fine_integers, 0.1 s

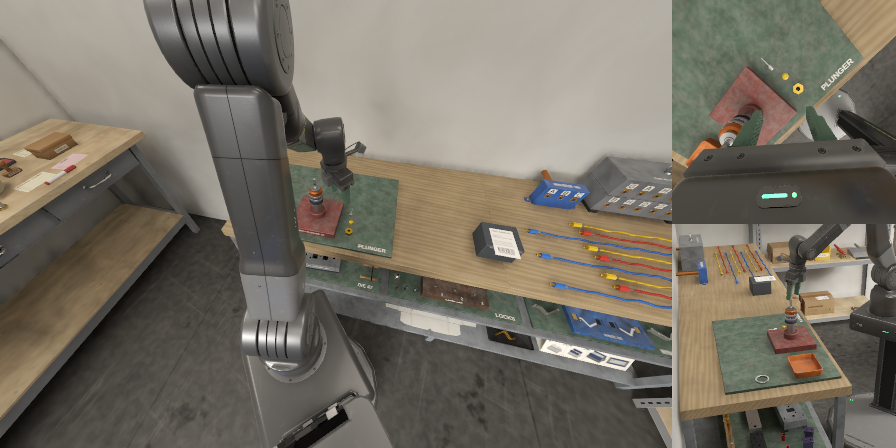R 380 -302 193, 2 -15 -99, -99 -12 0, 62. Base. Camera -101 -36 708, 56 -29 -77, -46 -89 0
38037,-30173,19286,22742,-20156,1657,6245,0,0,0

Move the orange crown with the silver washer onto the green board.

41304,-28229,22600,21973,-19474,3142,6246,4,5,0
